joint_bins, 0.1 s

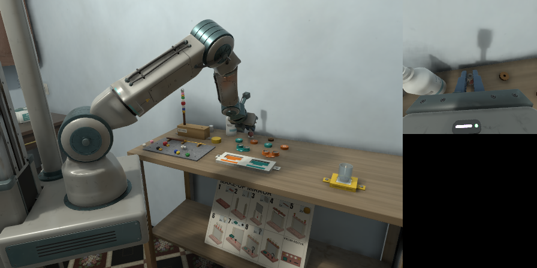R joints -5 56 38 95 -143 20 -66, 662 388 46, 60 49 -64, 63 -78 0, 14. Torso joints 481. Base. Camera 176 -659 432, 23 91 -34, 97 -26 -5

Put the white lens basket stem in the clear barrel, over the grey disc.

128 128 128 128 128 128 128 0 128 128 128 128
